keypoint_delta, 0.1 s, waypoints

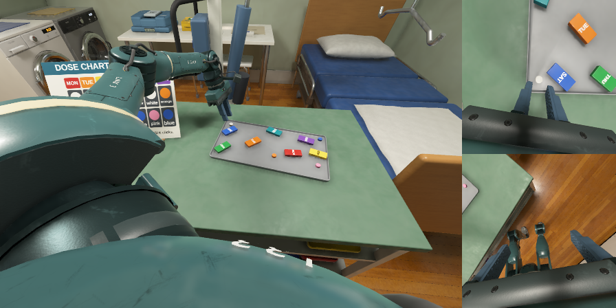R 372 153 38, 0 100 0, 71 0 -71, 110. L -16 451 632, 30 94 -14, -43 0 -90, 25. Base. Head 45 47. Camera 499, 0 73 68, 100 0 0

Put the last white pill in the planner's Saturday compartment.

R500500500 L514499502474505502485506495 B499500500 E499500
